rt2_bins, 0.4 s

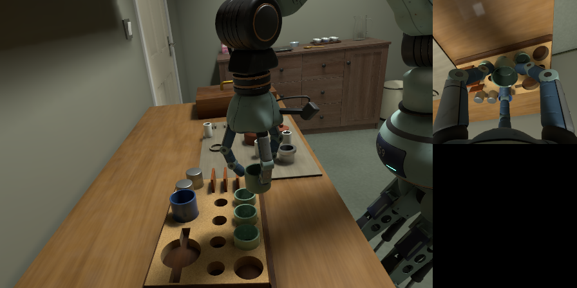R 469 308 161, -1 -1 -100, 76 65 -1, 43, tips 0 -30 146, 25 14 146, -26 15 146. Base. Camera 520 782 437, 3 -91 -41, -99 1 -11

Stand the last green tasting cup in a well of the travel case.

0 149 191 96 128 127 119 205 128 128 128 128 128 128 128 128 128 128 128 128
